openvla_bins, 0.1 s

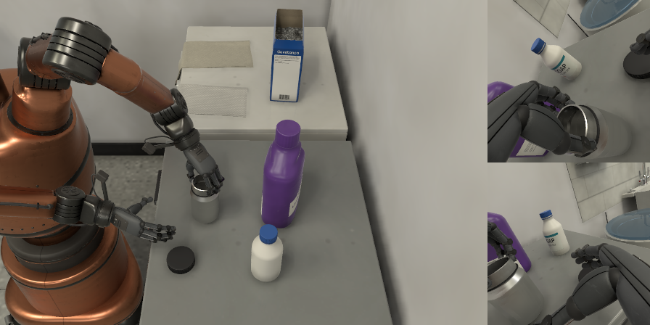R -200 126 1161, 75 -14 64, 58 61 -55, 81, tips 13 -16 100, 18 95 101, 3 96 102, -10 96 99. L -104 57 1188, -2 68 74, -77 -48 42, 50, tips 13 -5 105, 18 -66 105, 4 -70 105, -11 -69 102. Camera 1033, 1 -68 -73

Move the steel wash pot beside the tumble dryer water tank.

128 128 128 128 128 128 255 128 128 128 128 128 128 128 128 128 128 128 128 128 129 129 128 128 128 95 128 142 130 128 122 129 128 123 129 128 126 128
